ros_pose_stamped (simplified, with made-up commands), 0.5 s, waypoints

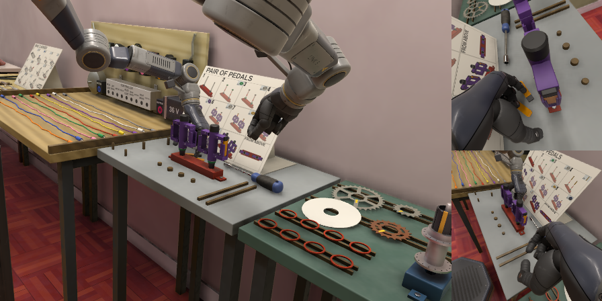R 353 -278 179, -30 36 -88, 78 63 0, 5, tips 17 33 106, 18 61 108, 7 43 74, -10 40 66, -22 39 60. L 519 87 28, -28 16 -95, -13 97 20, 49, tips 15 -3 124, 15 -91 125, 6 -44 74, -10 -40 66, -22 -39 60. Base. Camera -272 -741 390, 73 61 -30, 66 -74 9
right_pose: {position: {x: 0.3532, y: -0.2777, z: 0.1793}, orientation: {x: -0.417, y: -0.876, z: -0.104, w: 0.218}}
right_gripper: {position: 0.0048}
right_thumb: {thumb_x: 0.0171, thumb_y: 0.0327, thumb_z: 0.1063}
right_index: {index_x: 0.0181, index_y: 0.0615, index_z: 0.1079}
right_middle: {middle_x: 0.0066, middle_y: 0.0435, middle_z: 0.0739}
right_ring: {ring_x: -0.0098, ring_y: 0.0401, ring_z: 0.0661}
right_little: {little_x: -0.0215, little_y: 0.0389, little_z: 0.0598}
left_pose: {position: {x: 0.5191, y: 0.0868, z: 0.0279}, orientation: {x: 0.076, y: -0.984, z: -0.091, w: 0.134}}
left_gripper: {position: 0.0492}
left_thumb: {thumb_x: 0.0149, thumb_y: -0.0032, thumb_z: 0.1243}
left_index: {index_x: 0.0149, index_y: -0.0913, index_z: 0.1253}
left_middle: {middle_x: 0.0063, middle_y: -0.0436, middle_z: 0.0742}
left_ring: {ring_x: -0.0099, ring_y: -0.0400, ring_z: 0.0661}
left_little: {little_x: -0.0216, little_y: -0.0391, little_z: 0.0596}
base: {forward: 0.0000, left: 0.0000, turn_left: 0.000}

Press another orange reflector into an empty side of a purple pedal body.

right_pose: {position: {x: 0.3534, y: -0.2777, z: 0.1792}, orientation: {x: -0.417, y: -0.876, z: -0.104, w: 0.219}}
right_gripper: {position: 0.0053}
right_index: {index_x: 0.0178, index_y: 0.0609, index_z: 0.1078}
right_middle: {middle_x: 0.0066, middle_y: 0.0435, middle_z: 0.0741}
right_ring: {ring_x: -0.0099, ring_y: 0.0401, ring_z: 0.0660}
right_little: {little_x: -0.0212, little_y: 0.0389, little_z: 0.0591}
left_pose: {position: {x: 0.5078, y: 0.1249, z: 0.0263}, orientation: {x: 0.077, y: -0.983, z: -0.097, w: 0.135}}
left_gripper: {position: 0.0482}
left_thumb: {thumb_x: 0.0150, thumb_y: -0.0037, thumb_z: 0.1238}
left_index: {index_x: 0.0149, index_y: -0.0896, index_z: 0.1253}
left_middle: {middle_x: 0.0063, middle_y: -0.0436, middle_z: 0.0736}
left_ring: {ring_x: -0.0099, ring_y: -0.0400, ring_z: 0.0662}
left_little: {little_x: -0.0213, little_y: -0.0391, little_z: 0.0593}
base: {forward: -0.0001, left: 0.0000, turn_left: 0.000}
